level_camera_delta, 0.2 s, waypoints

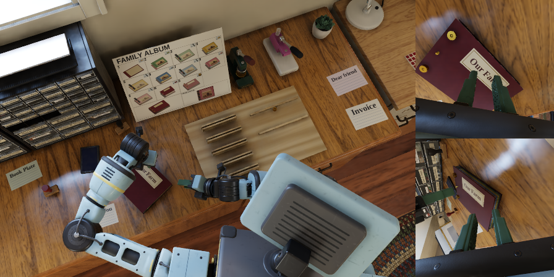R -88 1332 280, -75 62 22, 60 78 -17, 26. L -238 1338 358, -1 100 -1, 98 1 -19, 26. Base. Camera 1435, 0 95 32, 100 0 0

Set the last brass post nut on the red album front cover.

R500501500500500501500 L500500500 B522408499
